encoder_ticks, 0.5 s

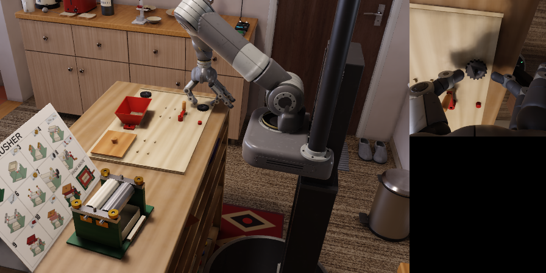R joints -5 52 -63 113 39 65 72, 413 -342 40, -3 0 -100, -100 -6 3, 56, tips 0 -41 165, 30 125 157, 0 39 167, -30 125 157. Torso joints 798. Base. Camera 36 1229 877, 19 -82 -53, -97 -25 4
1992,2636,1333,3333,2488,2786,2863,56,0,-41,165,30,125,157,0,39,167,-30,125,157,798,0,0,2048

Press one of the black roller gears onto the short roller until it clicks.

1997,2648,1345,3334,2508,2772,2860,57,0,-42,165,30,125,156,0,39,166,-30,124,156,798,0,0,2048
